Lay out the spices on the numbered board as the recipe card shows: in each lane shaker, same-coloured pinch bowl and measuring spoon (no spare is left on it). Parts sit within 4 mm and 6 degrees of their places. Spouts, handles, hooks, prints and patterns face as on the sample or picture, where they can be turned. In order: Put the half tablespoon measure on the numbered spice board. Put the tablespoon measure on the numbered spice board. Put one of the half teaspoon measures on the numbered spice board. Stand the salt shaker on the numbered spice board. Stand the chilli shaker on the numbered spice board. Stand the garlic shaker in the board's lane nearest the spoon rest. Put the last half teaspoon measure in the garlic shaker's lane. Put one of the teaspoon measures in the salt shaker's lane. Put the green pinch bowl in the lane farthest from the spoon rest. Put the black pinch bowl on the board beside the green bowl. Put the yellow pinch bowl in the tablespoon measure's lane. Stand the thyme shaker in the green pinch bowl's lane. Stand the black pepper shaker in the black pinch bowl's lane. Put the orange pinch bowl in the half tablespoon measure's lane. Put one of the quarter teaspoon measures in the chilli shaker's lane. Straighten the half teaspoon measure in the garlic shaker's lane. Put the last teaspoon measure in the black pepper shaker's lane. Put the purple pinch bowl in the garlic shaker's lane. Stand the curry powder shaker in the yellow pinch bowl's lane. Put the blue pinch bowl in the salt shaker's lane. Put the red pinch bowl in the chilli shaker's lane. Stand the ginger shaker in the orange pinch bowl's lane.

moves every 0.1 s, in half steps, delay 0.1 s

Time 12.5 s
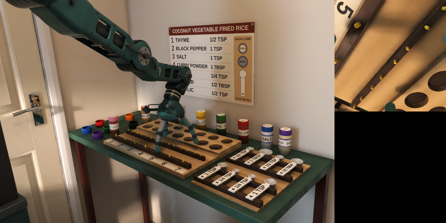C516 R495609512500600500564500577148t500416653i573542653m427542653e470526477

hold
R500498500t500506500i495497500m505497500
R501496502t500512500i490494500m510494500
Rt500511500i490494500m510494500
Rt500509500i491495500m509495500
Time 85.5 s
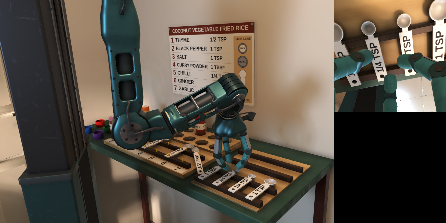C516 R538606448505600497498497400033t500465652i517510653m483510652e470564425

R549520436505538507500
R536526454503528504500
R521528475500518502500
R509524489
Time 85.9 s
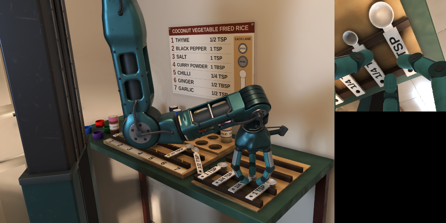C516 R548610436500600501472501404033t500465652i517510653m483510652e478564426

R502514496500502500500
hold
hold
Rt500504500i505503500
Rt500515500i510506499
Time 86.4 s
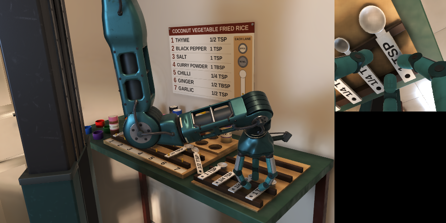C516 R549613435500600500470500405033t500465652i517510653m483510652e479564426

Ri511506499
Ri510505500
hold
hold
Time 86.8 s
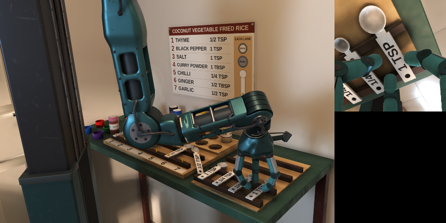C516 R549613435500600500470500405032t500479652i527516652m483510652e478564426

hold
hold
hold
R500510502498500500500
R500518502
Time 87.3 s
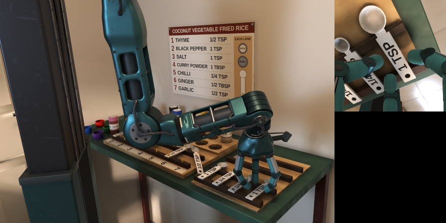C516 R549613435500600500470500405033t500480652i530517652m483510652e478564426

R500520502
R502518500
R500512500
hold
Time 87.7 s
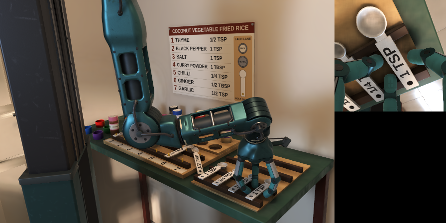C516 R549617435500600500470500405033t500480652i530517652m483510652e478564426

hold
hold
Ri492495500
hold
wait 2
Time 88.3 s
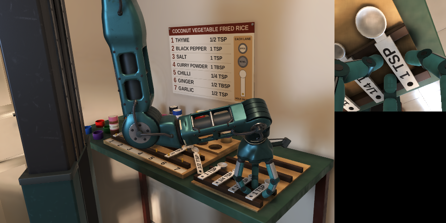C516 R549617435500600500470500405029t500480652i525515653m483510652e478564426

hold
Ri498499500
Ri497498499
hold
Ri496498498
Rm501499500
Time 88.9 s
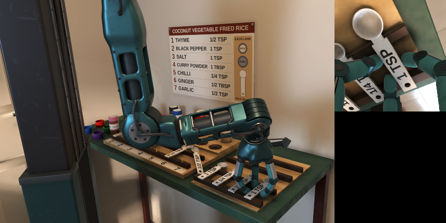C516 R549617435500600500470500405027t500480652i522513653m483510652e478564426

Rt500501500
Ri497498499m502499500
R500496500
R500482502500498500500i498499500
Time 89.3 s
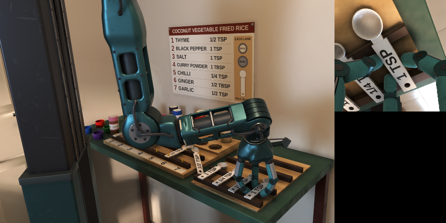C516 R549617435500600500470500405027t500480653i522513652m483510653e478564426

R495470505500492498500
R482466516502480496500
R466468530502466496500
R452476544501448494500
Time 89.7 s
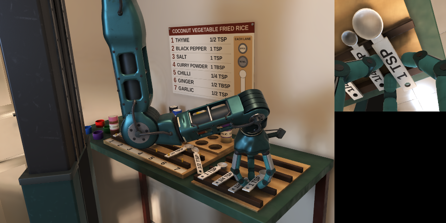C516 R546611438502600501481501402027t500480653i522513653m483510653e477564426

R440484557501436490500
R433490562504428488500
R429492563502426486500
R431494564500426482500
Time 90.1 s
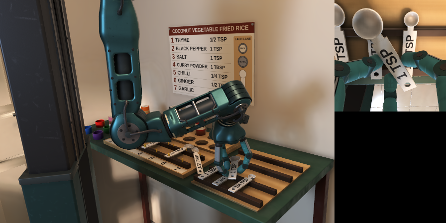C516 R533608450509599504530501404027t500480653i522513653m483510653e470564426

R431496562501426480500
R434496558501428480500
R436494554499428478500
R441494549497428475500
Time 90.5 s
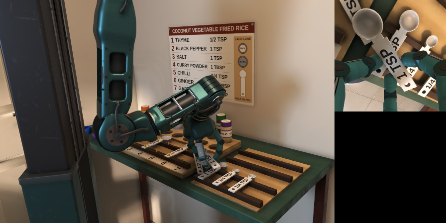C516 R519606463521597512575491434027t500480653i522513653m483510653e461563421

R446494543499430476500
R451496534499430476500
R454500526499430476500
R459504521499432476500
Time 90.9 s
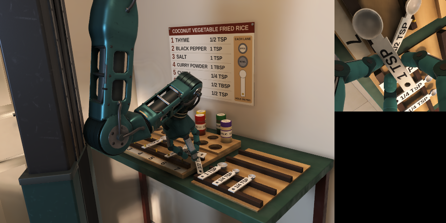C516 R507605472531592524595473482027t500480653i522513653m483510653e459561412

R466506516499432476500
R470506510497432475500
R475506509497432475500
R477506507497432475500
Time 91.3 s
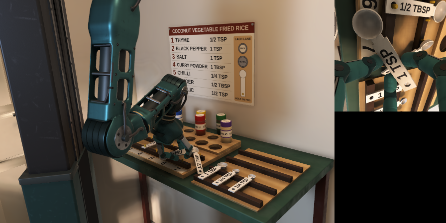C516 R500606476531587539584456531027t500480653i522513653m483510653e461560405

R479506507495434475500
R483504508493434473500
R485504508493434473500
R487504510491434475500
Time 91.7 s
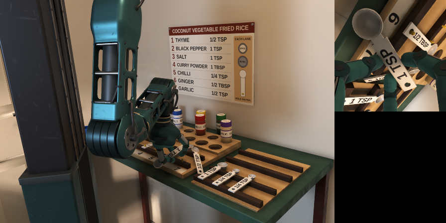C516 R495607478525583550548444567027t500480653i522513653m483510653e464559401

R488502513489434474500
R488498517489434474500
R488496517489434474500
R486494518489434474500
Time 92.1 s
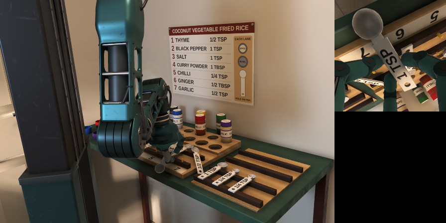C516 R492607481514583554498445584027t500480653i522513653m483510653e469560401

R485492522487434474500
R484490526486434472500
R484488530486434472500
R481488536483434474500
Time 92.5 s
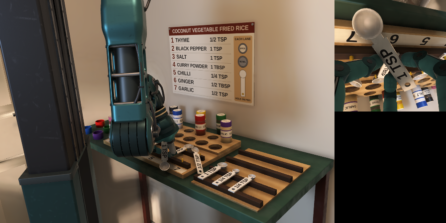C516 R489606486505586550447460574027t500480653i522513653m483510653e474561404

R480488542481434473500
R476486547477434475500
R473486551475432477500
R471490555475432479500
